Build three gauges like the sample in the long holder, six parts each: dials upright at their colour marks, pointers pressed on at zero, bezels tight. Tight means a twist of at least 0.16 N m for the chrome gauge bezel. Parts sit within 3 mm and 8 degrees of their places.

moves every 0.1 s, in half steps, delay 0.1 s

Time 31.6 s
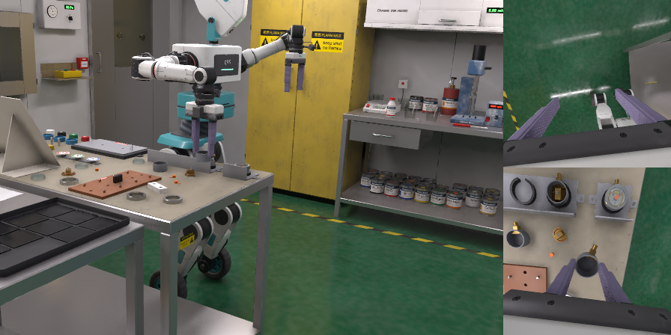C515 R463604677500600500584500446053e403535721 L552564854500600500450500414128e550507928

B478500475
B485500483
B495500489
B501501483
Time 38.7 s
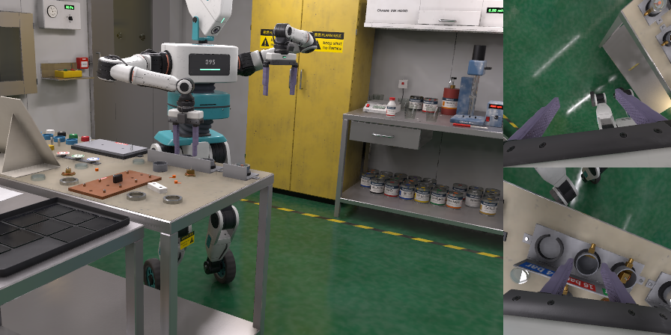C515 R441617737501600501596499472064e366539743 L533564805500600500414500448128e566508871

R452450438500506502504
R439474422500506500500
R434500415500506500500
R434520417498506502500e479500512
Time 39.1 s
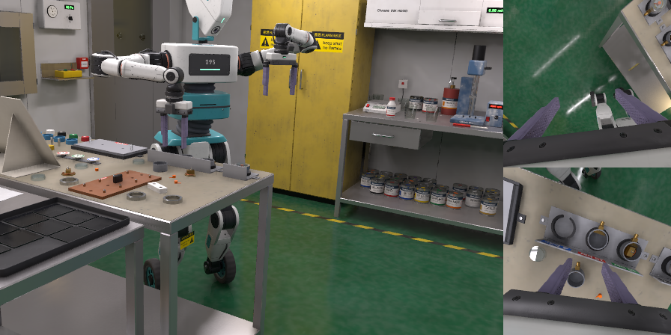C515 R431609725501600501595499468068e359536746 L533564805500600500414500448128e566508871

R449534434
R472544462498504502500
R490540488
R498522498
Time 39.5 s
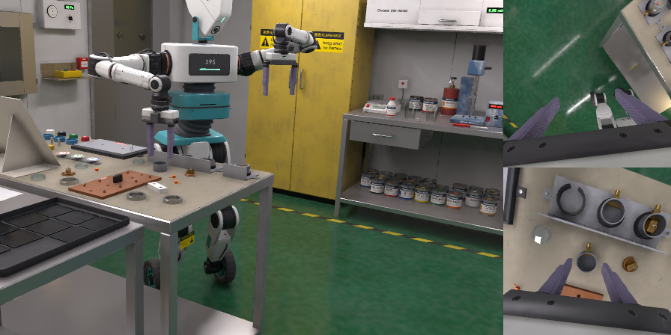C515 R420617711500600501593500464068e356537747 L532564805500600500414500448128e566507871

hold
hold
hold
R500510500
R500518500
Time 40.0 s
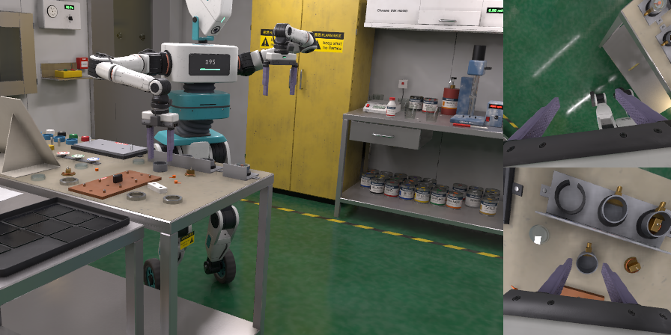C515 R420618711500600500593500464068e356538747 L533564805500600500414500448128e566507871

R500522500
R500520500
R500514500
R500508500
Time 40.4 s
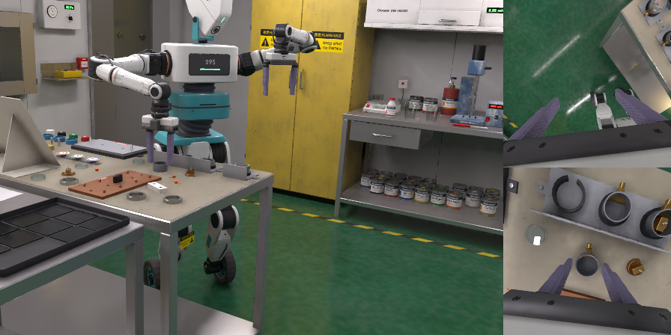C515 R420622711500600500593500464068e356540747 L533564805500600500414500448128e566507871

hold
hold
R500500500500500500476
hold
hold
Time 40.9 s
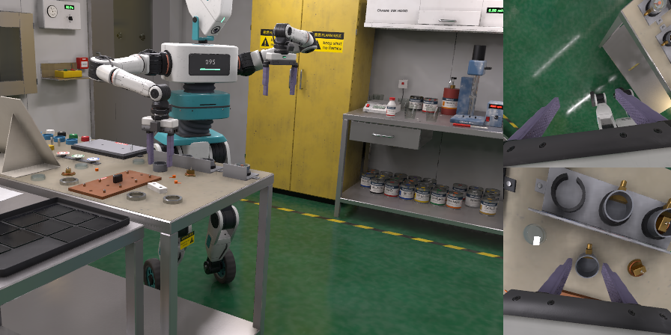C515 R420624711500600500593500464068e356540747 L533564805500600500414500448128e566507871

hold
hold
hold
R500480500
R500456500
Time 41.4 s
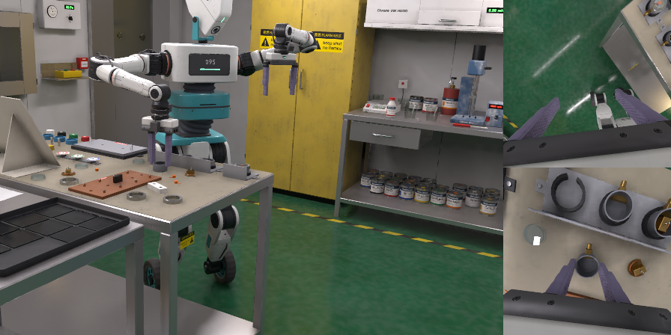C515 R420624711500600500593500464053e356540747 L533564805500600500414500448128e566507871

R501430506500502500500
R499414516500504500500
R498430546500508500500
R500456579500510500500
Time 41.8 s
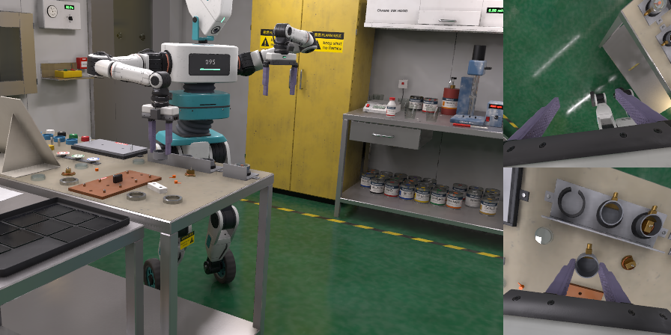C515 R420612712500600500593500463053e354536748 L533564805500600500414500448128e566507871

R498478597502510500500
R497492603502510500500
R497508603502510500500e479496516
R498520599502510500500
